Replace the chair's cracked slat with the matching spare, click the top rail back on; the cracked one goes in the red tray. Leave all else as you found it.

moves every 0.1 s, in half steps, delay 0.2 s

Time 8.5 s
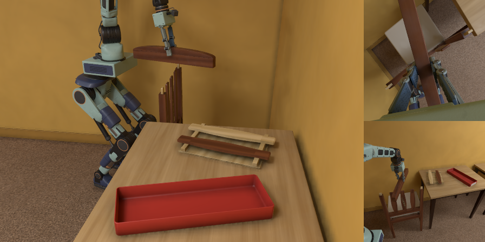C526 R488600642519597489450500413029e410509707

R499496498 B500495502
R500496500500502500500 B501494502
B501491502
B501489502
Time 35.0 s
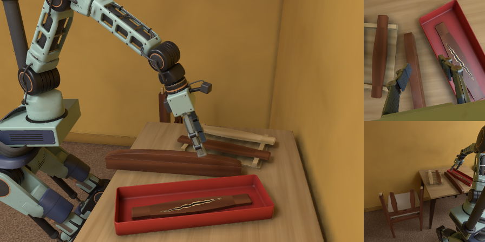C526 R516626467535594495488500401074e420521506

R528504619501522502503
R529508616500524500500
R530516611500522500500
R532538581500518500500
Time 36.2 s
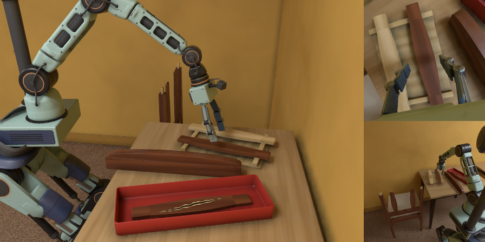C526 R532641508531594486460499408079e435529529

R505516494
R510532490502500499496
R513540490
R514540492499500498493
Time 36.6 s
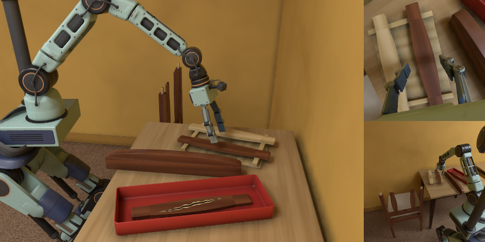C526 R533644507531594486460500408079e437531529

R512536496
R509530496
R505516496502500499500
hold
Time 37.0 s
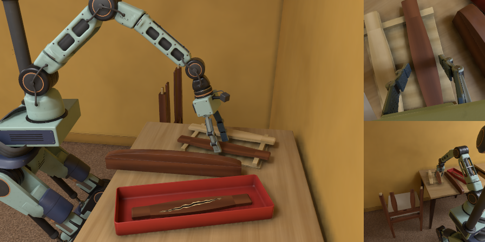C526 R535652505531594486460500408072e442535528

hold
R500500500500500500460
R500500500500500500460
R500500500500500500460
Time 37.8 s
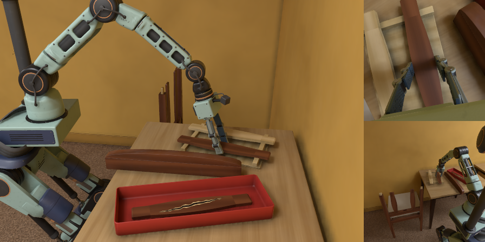C526 R535653505532594487460500408055e442536527

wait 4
R500474500
R498444501498498501500
R490412510495492504500
R478398524492484506500
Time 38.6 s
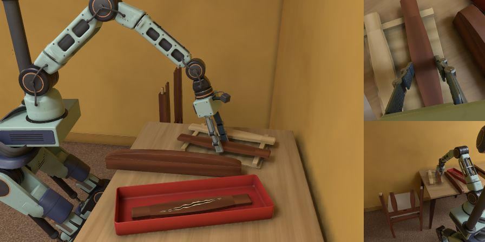C526 R535647505532594486461500408054e440533527

R462400542487472510500
R447412556483464513500
R440432566478460514500
R435450570477458515500
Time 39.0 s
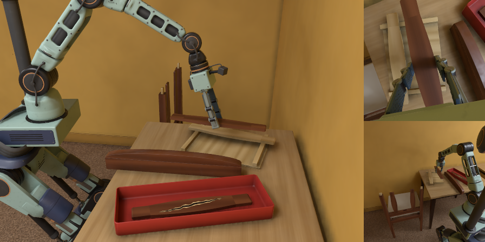C526 R528626514528595484480489403054e428522532

R435458573478458517500
R434460571478460517500
R432458572478458517500
R433458574479458516500
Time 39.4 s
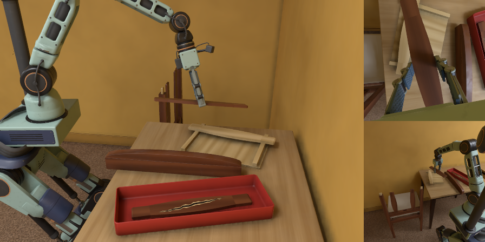C526 R514615530524594476513473405054e416515538

R435458573479460516500
R436458571478460517500
R435458570478458517500
R435458573479458516500
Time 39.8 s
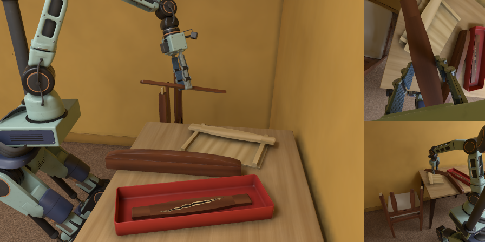C526 R500606546521592468546462420054e406511541

R435456573479458516500
R435458573477458515500
R436458571478460514500
R436458571479460516500
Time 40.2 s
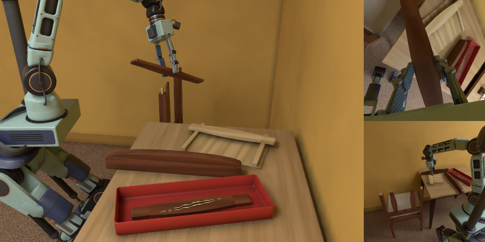C526 R486596562522589460573458446054e399509544

R436458571479460516500
R436462571478458514500
R440470573477458513500
R449480572476460511500
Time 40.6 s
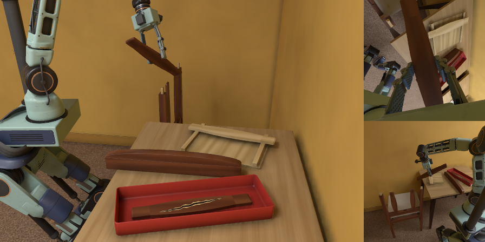C526 R472587578526585454590461479054e395509547

R456494574476460508500
R463506574478458507500
R469518574475458504500
R478532573474458502500
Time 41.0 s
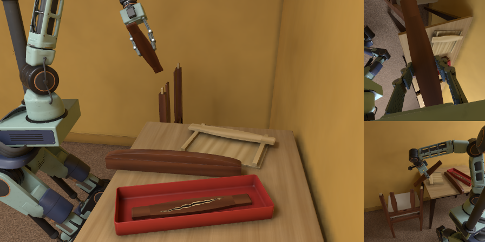C526 R462585594536578449593467515054e396511554

R486548574474458499500
R494558570476460495500
R502570572477458493500
R506580574476458491500
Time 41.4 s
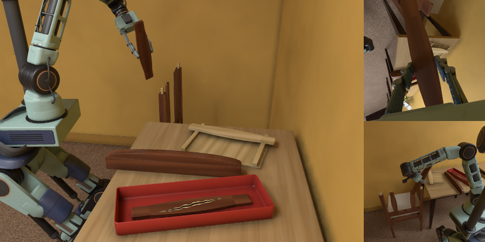C526 R459594610552567448583474549054e400517567

R509586571476458491500
R514590570477458490500
R514592570477458490500
R516594571477458490500
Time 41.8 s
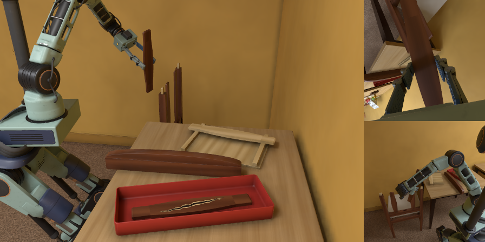C526 R461613626572554455561481577054e403528583

R524598567477458490500
R533602560479458489500
R544598544483464491500
R549590531485472494500
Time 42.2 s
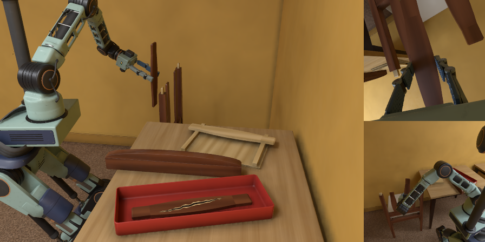C526 R467635641587540472533494594054e404544598

R549576518490482497500
R543562507496488498500
R543552497
R541550494500498500500
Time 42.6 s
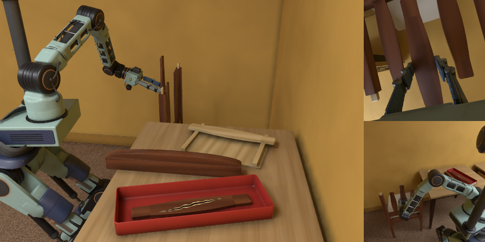C526 R476652645592535482518501598054e407557605

R538546494
R529538495e522532503
R518520497500500500500
R506506498
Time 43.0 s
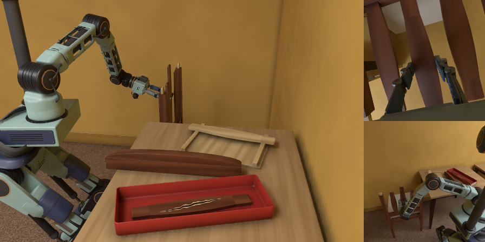C526 R484662644592535483517502598054e412565606

hold
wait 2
R502502499
R504506499
R504508499
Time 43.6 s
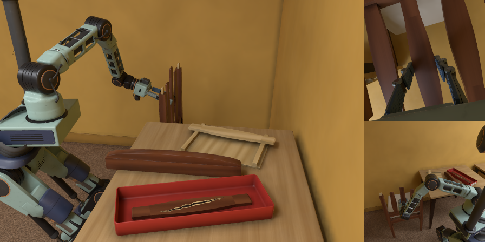C526 R485663644592535483518502598054e412566606

R500510500
R500510500
R500510500
R500510500
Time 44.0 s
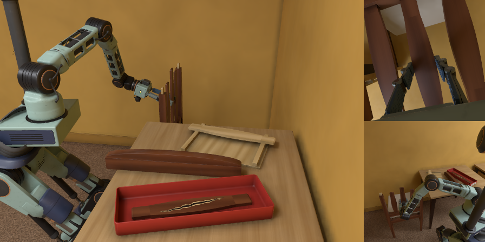C526 R485665644592535483518502598054e413568607

R500512500
R500512500
R500510500
R499510498
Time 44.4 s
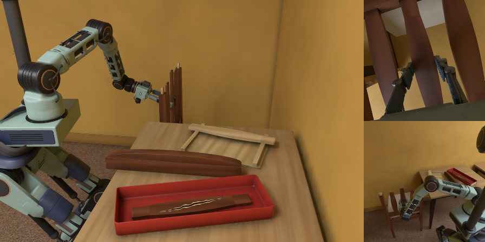C526 R485668644592535483518502598054e413570608

R499510498
R497510500
R497510500500500500500
R499510498
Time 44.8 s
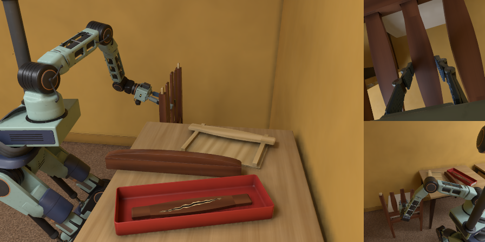C526 R485670644592535483518501598054e412572608

R499508498500498500500
R499508498
R499512498
R500514500500500500500
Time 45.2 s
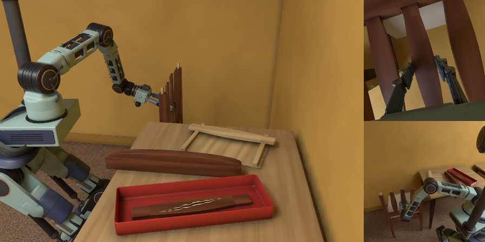C526 R485672643592534483517501598054e412573609

R500514500
R500508500
R499506498
R499510498
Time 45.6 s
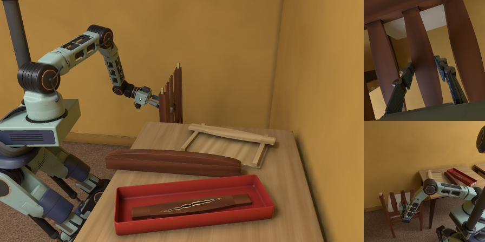C526 R485675643593534483518500598054e412575609

R500512500
hold
R499512498
hold
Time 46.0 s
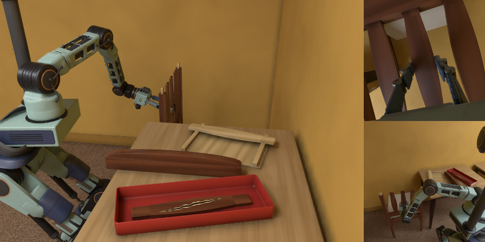C526 R485675643593533483518501598054e412576610

hold
R500502500500500500500
hold
hold
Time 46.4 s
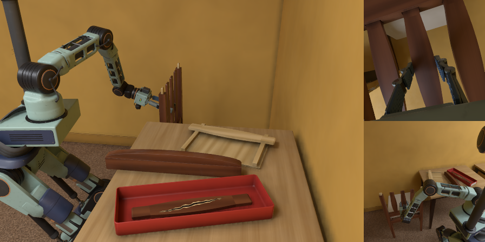C526 R485675643593533483517500598054e412576610

hold
R500500500
hold
hold
hold
R500500500500500500520
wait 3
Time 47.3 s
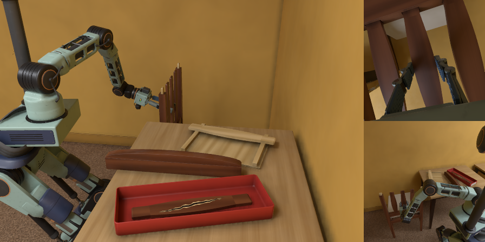C526 R485675643593533483517500598057e412576610

hold
R484498502500500503500
R461496505
R434484503501504502500
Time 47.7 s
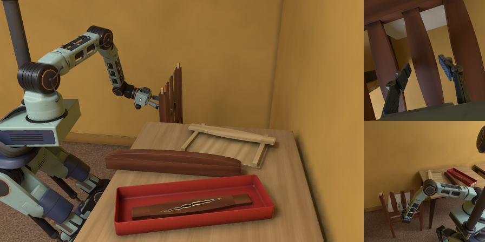C526 R485675643593533483518500598075e412575610

R414468493501508502500
R413456466505520504500
R425450432510534507497
R438448409513542510500
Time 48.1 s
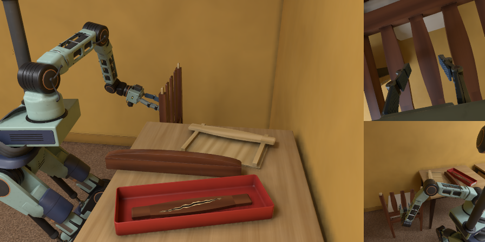C526 R469670643591536480522500598075e405568610

R442446401513548510500e516432462
R447448402513548510500
R456450400514548509500
R466452400515548506500
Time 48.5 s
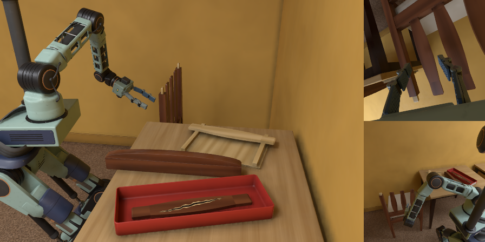C526 R455659624579545458550493586072e407552602

R476458403515548503500
R490460405518546501500
R501462406522546499500
R515466411522546496500
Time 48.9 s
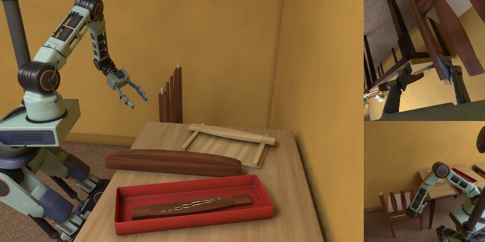C526 R447649603560554441576485563072e410538590

R527470414522544493500
R534470413523544490500
R534472416523542490500
R535474420523540490500
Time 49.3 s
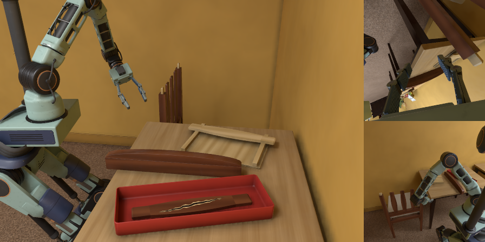C526 R451641583542563434591472532072e412526574

R538472418523540490500
R536472419523540490500
R535472418524542489500
R536472419524540489500
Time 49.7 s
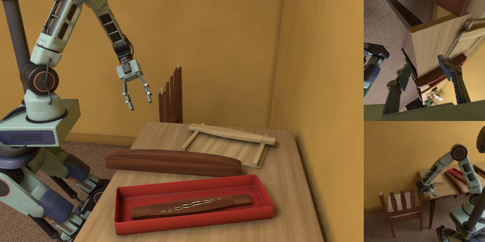C526 R458635565527572436593463497072e409517559

R536474419521538489500
R538474418521540489500
R536472419523540490500
R535472420523540490500
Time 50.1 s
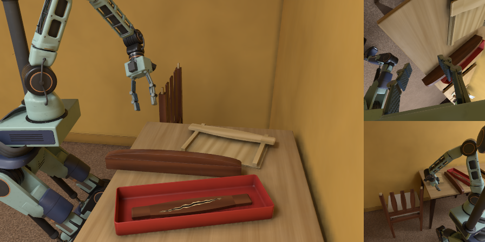C526 R465629547515581443583458462072e405511545

R536472419523540490500
R538472421521538489500
R536472419521538489500
R536474422521538489500
